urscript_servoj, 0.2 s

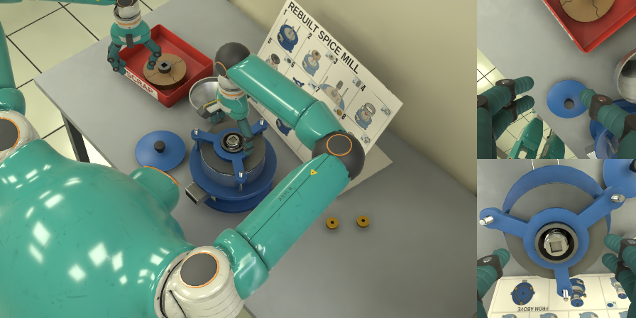R joints 101 34 -75 94 97 -89 9, 425 13 194, 0 0 -100, 31 95 0, 101, tips 0 -60 145, 12 58 147, -12 58 147. L joints 113 82 -106 107 -73 74 -8, 441 318 202, 0 1 -100, 66 -76 0, 49, tips 0 34 145, 12 -32 147, -12 -32 146. Torso joints 479. Base. Camera -293 -529 1382, 46 34 -82, 60 -80 1
servoj([1.7657, 0.5890, -1.3025, 1.6398, 1.6849, -1.5522, 0.1628]) # right
rq_move(51) # right
set_thumb([0.000, -0.060, 0.145]) # right
set_index([0.012, 0.058, 0.147]) # right
set_middle([-0.012, 0.058, 0.147]) # right
servoj([1.9741, 1.4333, -1.8502, 1.8625, -1.2676, 1.2933, -0.1368]) # left
rq_move(157) # left
set_thumb([0.000, 0.034, 0.145]) # left
set_index([0.012, -0.032, 0.147]) # left
set_middle([-0.012, -0.032, 0.146]) # left
set_torso([0.479])
set_base([0.000, 0.000, 0.0000])

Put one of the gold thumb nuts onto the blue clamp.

servoj([1.7455, 0.6675, -1.2905, 1.6837, 1.6891, -1.5611, 0.1442]) # right
rq_move(94) # right
set_thumb([0.000, -0.046, 0.145]) # right
set_index([0.012, 0.046, 0.147]) # right
set_middle([-0.012, 0.046, 0.147]) # right
servoj([1.9751, 1.4323, -1.8500, 1.8631, -1.2677, 1.2938, -0.1350]) # left
rq_move(156) # left
set_index([0.012, -0.032, 0.146]) # left
